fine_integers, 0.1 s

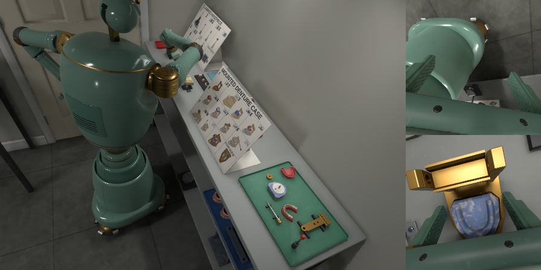R 612 -29 879, 29 -27 -92, -69 -72 -1, 86. L 113 339 650, -8 -26 -96, 96 24 -15, 110. Base. Camera -640 -681 1744, 65 22 -72, 43 -90 11
61160,-2918,87892,27248,-11018,5710,8574,11294,33890,65011,18434,23948,-3943,11000,0,0,0

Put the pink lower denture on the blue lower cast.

61234,-2940,88985,27253,-11035,5716,8574,11293,33880,65015,18434,23947,-3938,11000,4,7,0
